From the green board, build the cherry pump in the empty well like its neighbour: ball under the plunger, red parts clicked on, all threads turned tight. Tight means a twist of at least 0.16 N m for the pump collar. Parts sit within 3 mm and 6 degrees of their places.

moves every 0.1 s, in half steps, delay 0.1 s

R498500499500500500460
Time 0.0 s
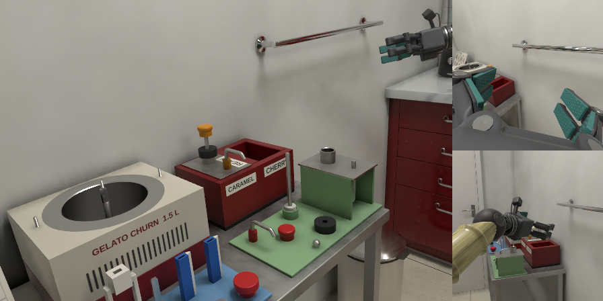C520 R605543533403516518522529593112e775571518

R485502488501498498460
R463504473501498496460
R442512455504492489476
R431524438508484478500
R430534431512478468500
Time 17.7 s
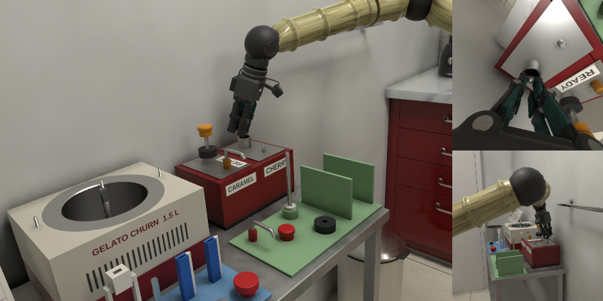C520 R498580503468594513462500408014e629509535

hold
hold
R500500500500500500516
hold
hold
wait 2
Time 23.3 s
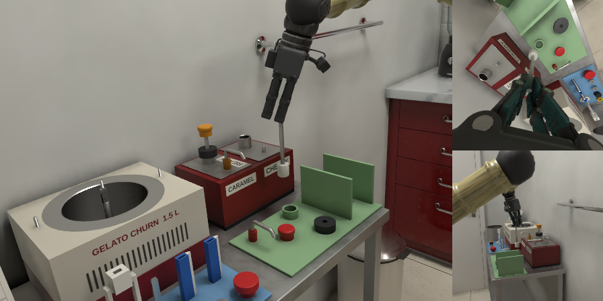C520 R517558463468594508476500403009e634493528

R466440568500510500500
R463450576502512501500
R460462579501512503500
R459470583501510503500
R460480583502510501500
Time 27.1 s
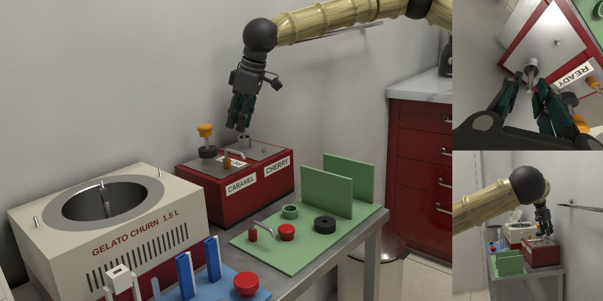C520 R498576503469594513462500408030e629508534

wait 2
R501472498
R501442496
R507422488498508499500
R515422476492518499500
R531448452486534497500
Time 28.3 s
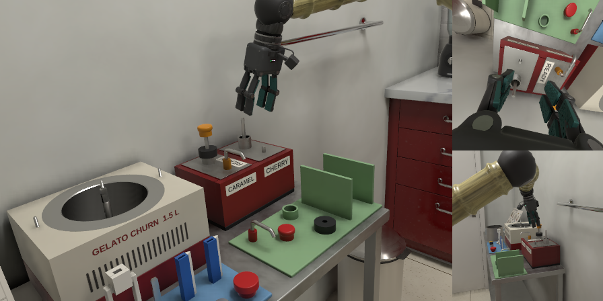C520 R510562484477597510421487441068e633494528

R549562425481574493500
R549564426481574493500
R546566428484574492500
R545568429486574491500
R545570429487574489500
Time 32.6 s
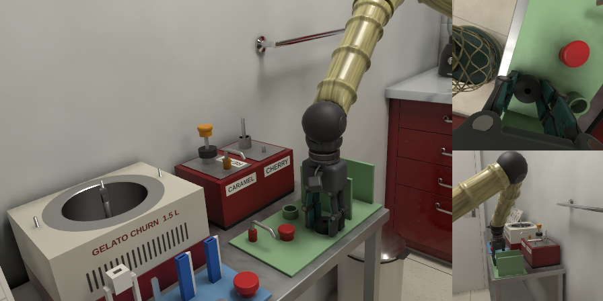C520 R540619439500600500429500570045e608491509

R499446502500496500500
R497420507500480500500
R491408518500464500500
R481406529501444498500
R475410538501430498500
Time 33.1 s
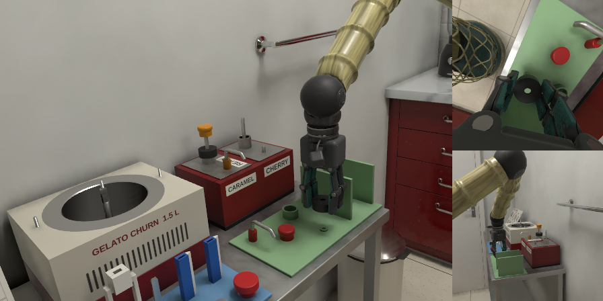C520 R539604440499600500419500559045e617487513

R469420548501424498500
R464424557500422500500
R459434564500422500500
R457440569503422499500
R453446574503422499500
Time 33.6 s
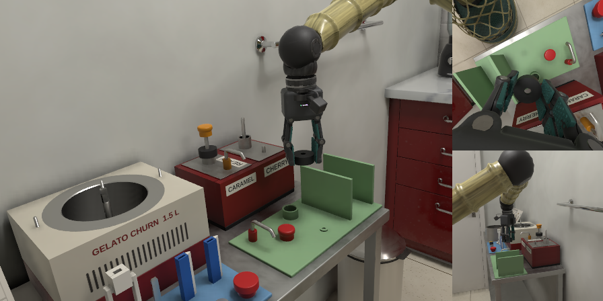C520 R530581454500600499400500492045e625494524

R452452576502422501500
R451458580500422500500
R448464581502422501500
R446470582502422501500
R448474583502426501500
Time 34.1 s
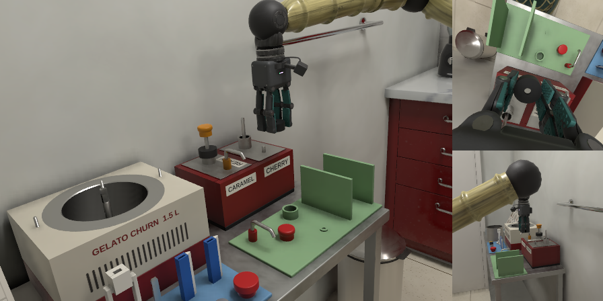C520 R517568475500600499432500426045e625504530

R448480583502438501500
R451488580502454501500
R457494569502474501500
R465502555502490501500
R477510534
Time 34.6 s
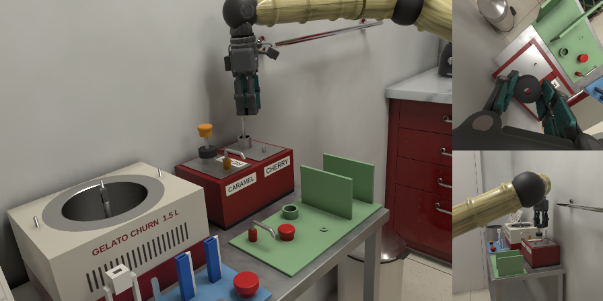C520 R504563497501600499477499403045e620512530

R488514515
R496510505
hold
hold
hold
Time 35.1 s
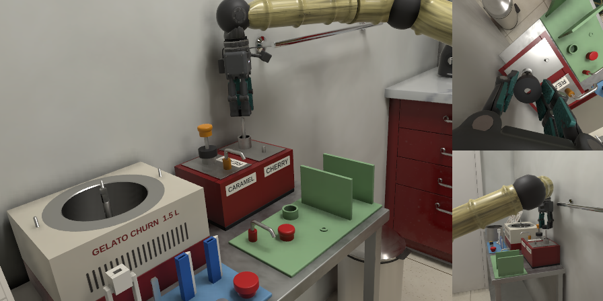C520 R501566501500600500478500403045e618513530

hold
R499506502500494500500
R499516502500488500500
R499522502500486500500
R500528500500484500500
R498540499500474500500
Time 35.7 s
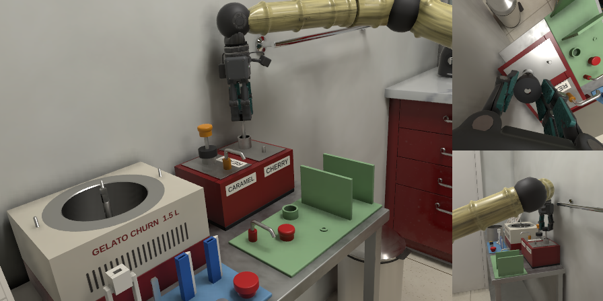C520 R501569502500600500486500401045e618515531

R498552499500468500500
R500552500500476500500
R501540498
R501528498
R500520500500504500500
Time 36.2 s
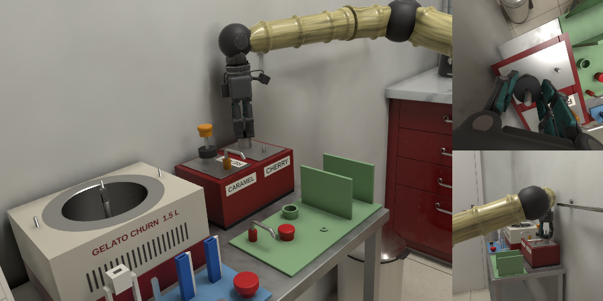C520 R501582502501600500505500400045e617522533

R500512500500526500500
R500504500502552501500
R500504500502578501500
R500504500500596500500
R500504500500604500500
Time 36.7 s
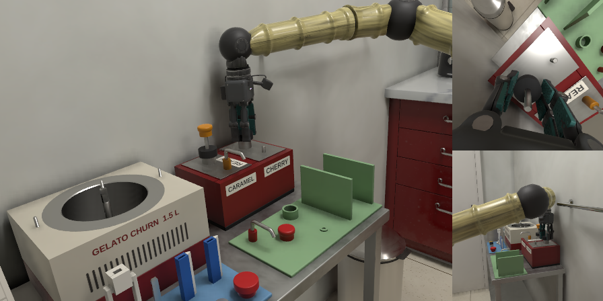C520 R501583502500600499460500408045e617521533

R500504500502606501500
R500504500500606500500
R500504500500606500500
R500504500500606500500
R500504500500606500500e500464483
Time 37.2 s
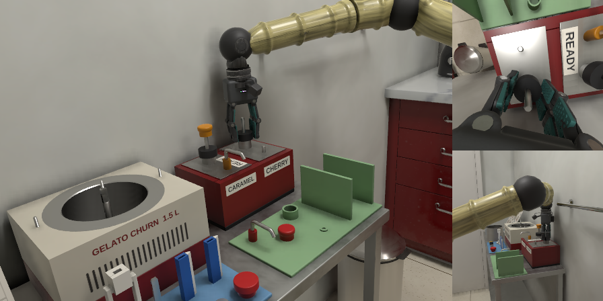C520 R501583502500600500401500485045e617514530

R502504501500606500500
R500504500500606500500
R500504500500604500500
R501504498500604500500
R501504498500606500500
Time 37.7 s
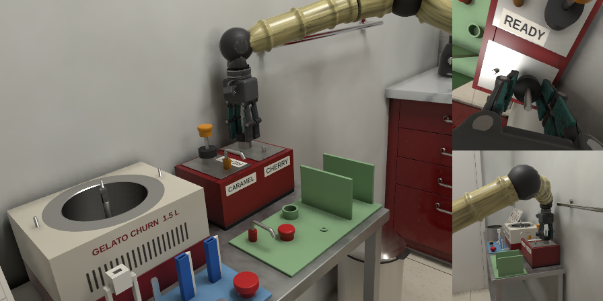C520 R501583502500600500434500575045e617505526

R501504498500600500500
R501504498500582500500
R501504498500560500500
R501504498500534500500
hold
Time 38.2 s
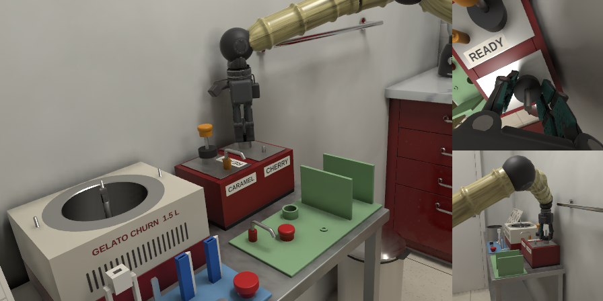C520 R501583502500600500502500600045e617498521

hold
R501504498500500500515
hold
hold
hold
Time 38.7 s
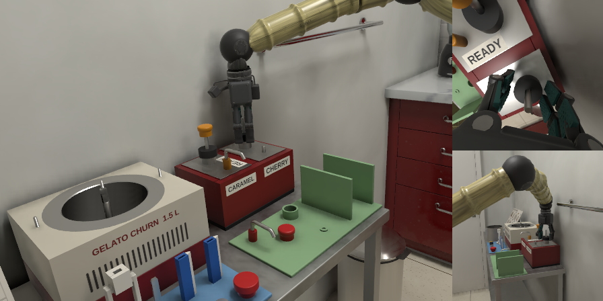C520 R501584502500600500505500600061e617497520

R500498500500496500500
R499498502500474500500
R497496501500446500500
R497496501500420500500
R500498500501404498500
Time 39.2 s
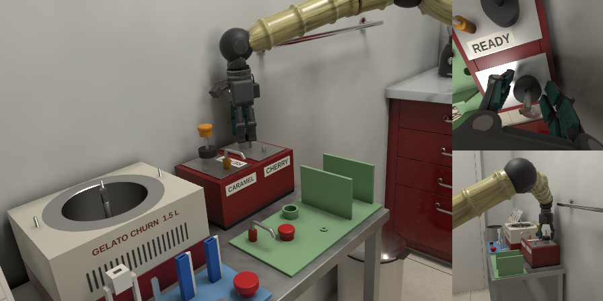C520 R500583502500600500476500597060e617500522

R500500500500398500500e500528517
R500502500500396500500
R501500498500396500500
R500500500500398500500
R498500499500396500500
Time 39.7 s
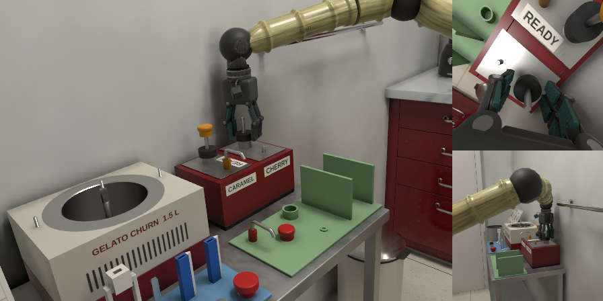C520 R501583502500600500406500534060e617508527

R501500498501394498500
R501500498500396500500
R500500500500398500500
R499500502502398501500
R500500500500396500500
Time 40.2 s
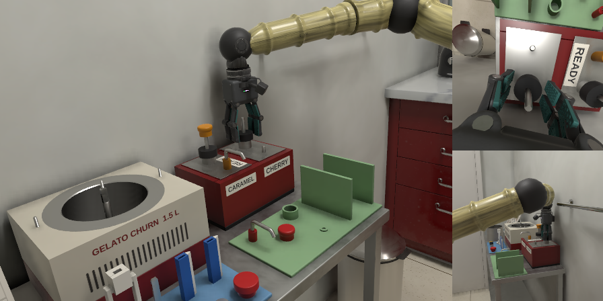C520 R501583502500600500421500439060e617516531

R501500498500396500500
R501502498500400500500
R498500499501420498500
R498500499501442498478
R501500498500468500500
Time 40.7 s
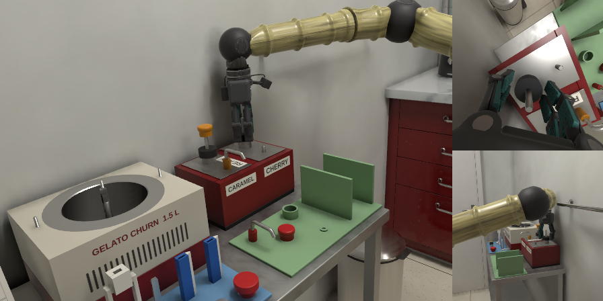C520 R500583502501600500497500400060e617523533

hold
hold
R500500500502506501500
R500500500500528500492
R500500500500554500500
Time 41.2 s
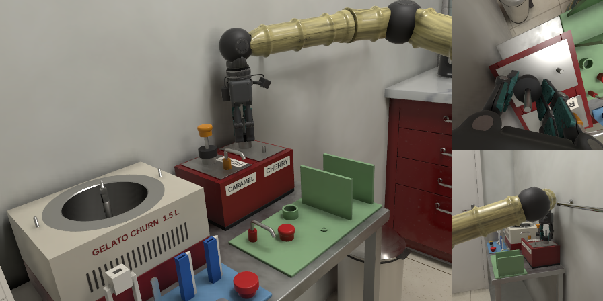C520 R500583502500600500501500400045e617523533

R500500500500578500500
R500500500500596500500
R500500500500604500500
R500500500500604500500
R500500500500604500500
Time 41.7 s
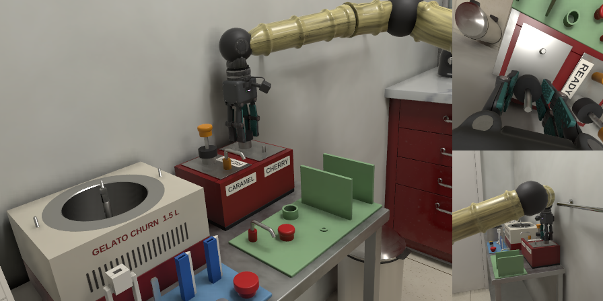C520 R501583502500600500427500432045e617518532

R500500500500604500500
R500500500500604500500
R498500499500604500500
R499500497500604500500
R499500497500606500500
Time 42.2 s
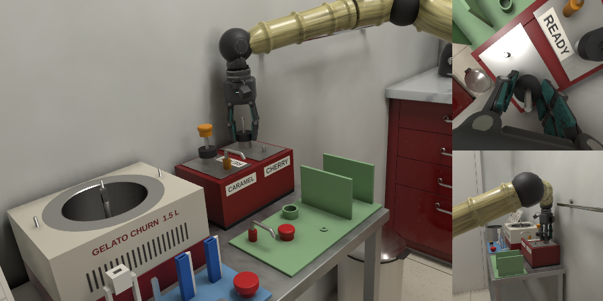C520 R501584502501600500403501525045e617511529

R501500498500604500500
R500500500500602500500e499462478
R500500500500604500500
R498500499502602501500
R500500500500580500500
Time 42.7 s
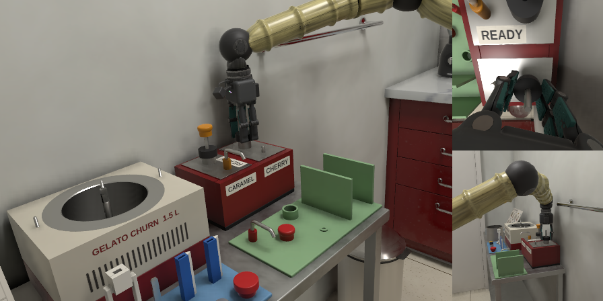C520 R501584502500600500469501595045e617502523

R500500500500558500500
R500500500502532501500
hold
hold
R500500500500500500516
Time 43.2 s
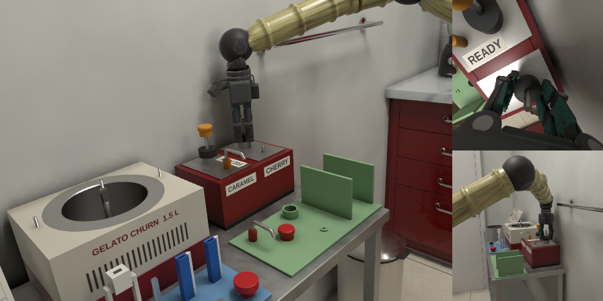C520 R501584502500600500505500600045e617498520

hold
hold
hold
R500498500500496500500
R500500500500474500500
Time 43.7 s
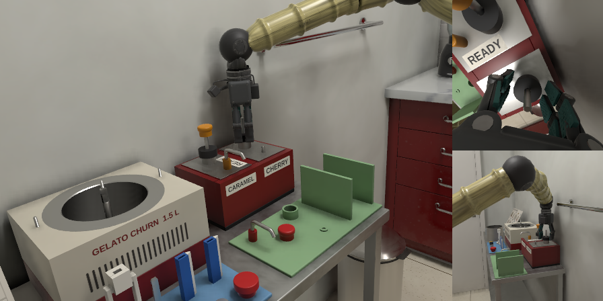C520 R501584502500600500504500600061e617498520

R500500500500446500500
R500500500500420500500
R500500500502404501500
R499500497502398501500
R501500498500396500500
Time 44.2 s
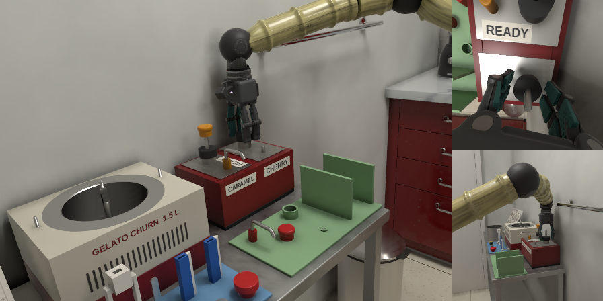C520 R501584502500600500441500581061e617503525

R500500500500396500500
R500500500501396498500
R499500497501396498500
R498500499500396500500
R500500500500398500500
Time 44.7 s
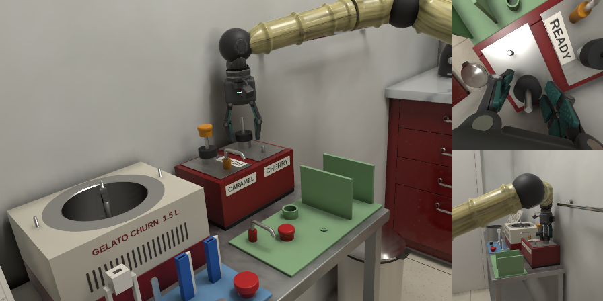C520 R500583502500600500400500494061e617512529

R502500501500398500500
R501502498500396500500
R500500500500396500500
R500500500501396498500
R500500500503400499500
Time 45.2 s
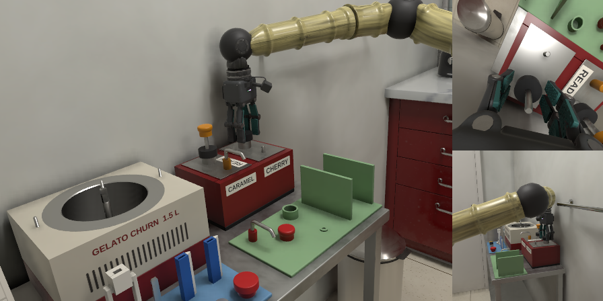C520 R501584502500600499451500413061e617520533

R499500497500418500500
R501500498500442500478
R500500500500470500500
R500498500500490500500
R500500500
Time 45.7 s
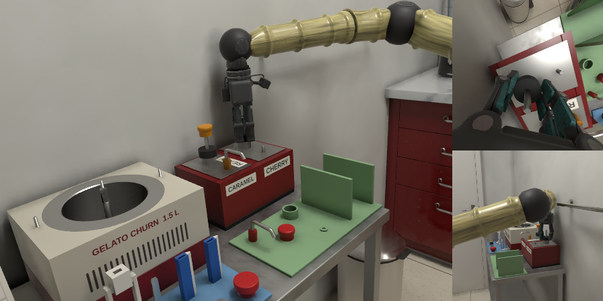C520 R501584502500600500505500400045e617524534

R500500500500506500500
R500500500500528500491
R500500500500554500500
R500500500500578500500
R500500500500596500500
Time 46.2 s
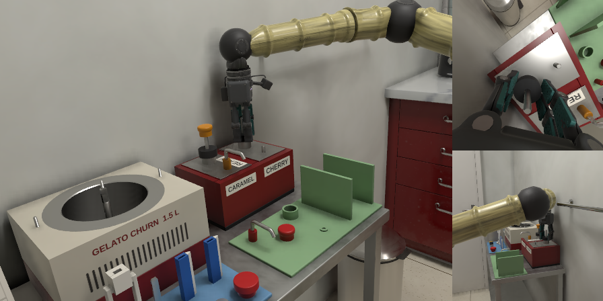C520 R501584502500600500477500403045e617523533

R500500500500602500500
R500500500500604500500
R500500500500604500500
R500500500500604500500
R500500500500606500500
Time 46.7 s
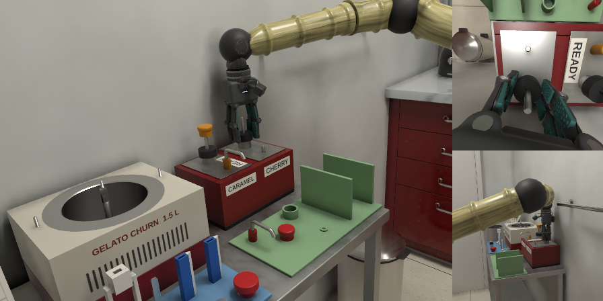C520 R500584502500600500406500465045e617516531

R500500500500604500500
R500500500500604500500
R500500500500604500500e501462481
R500500500500604500500
R501500498500604500500
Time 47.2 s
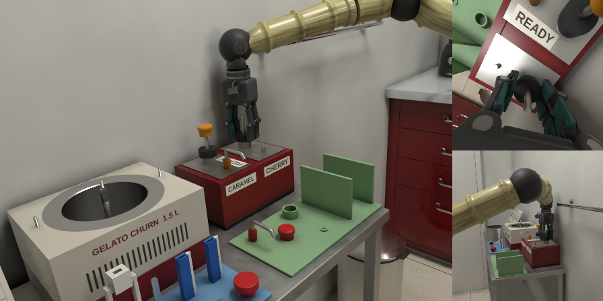C520 R500584502500600499420501560045e617508527

R503500499500604500500
R503500499500600500500
R501500498500582500500
R501500498501558498500
R501500498501530498500
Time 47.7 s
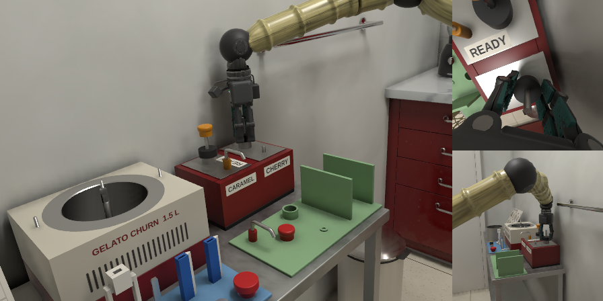C520 R500584502500600500496500600045e617500522

R500500500500510500500
hold
hold
R500500500500500500516
hold
hold
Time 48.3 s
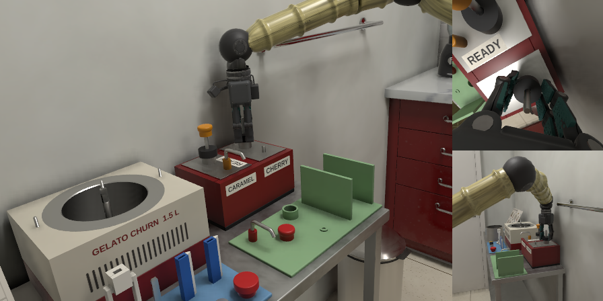C520 R500584502500600500505500600045e616498521

hold
R501500498500486500500
R501500498500460500500
R500500500500434500500
R499500502500412500500
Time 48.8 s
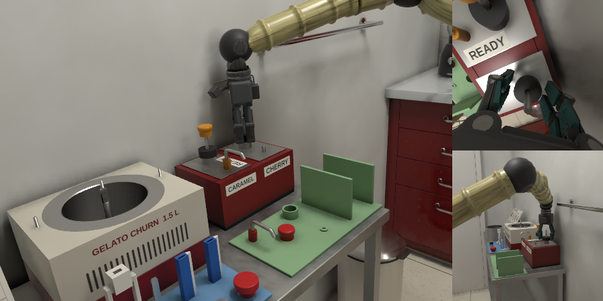C520 R501584502500600500490500600061e617500522

R498498499500400500500
R501500498500396500500
R500500500500396500500
R500500500502396501500
R500500500500396500500
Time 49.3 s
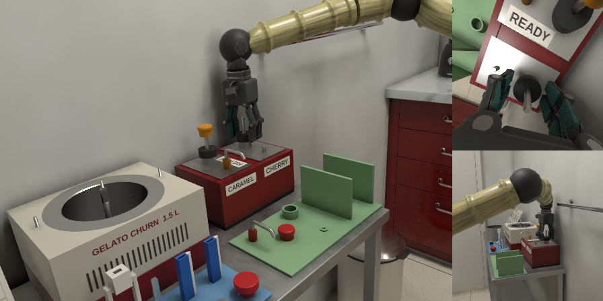C520 R501584502500600500414500551061e617509528

R501500498501396498500
R500500500500396500500
R500500500500398500500
R500500500500396500500
R498500499500396500500
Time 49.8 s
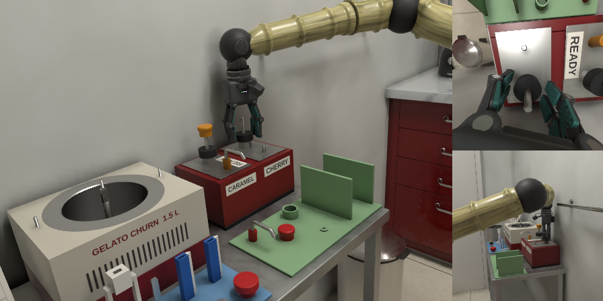C520 R501584502500600500410500456061e617517531

R499500497500396500500
R501502498500396500500
R500500500502408501500
R500500500502430501500
R501498498501456498478
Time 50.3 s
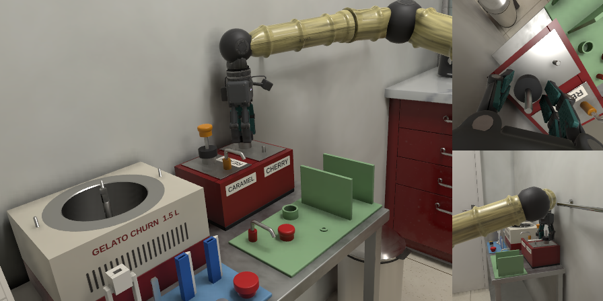C520 R500584502500600500485500401061e617523534

R501500498501480498500
hold
hold
hold
hold
R500500500500514500490
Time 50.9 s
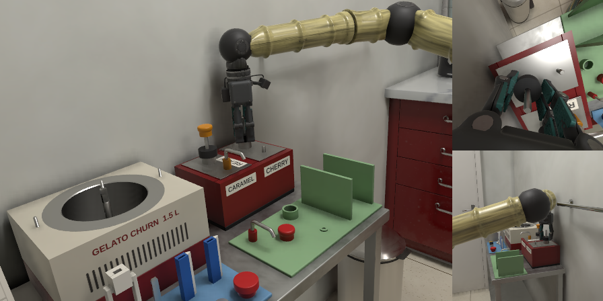C520 R500584502500600500506500400046e617524534

R500500500500540500500
R500500500500568500500
R500500500500588500500
R500500500500600500500
R500500500500604500500
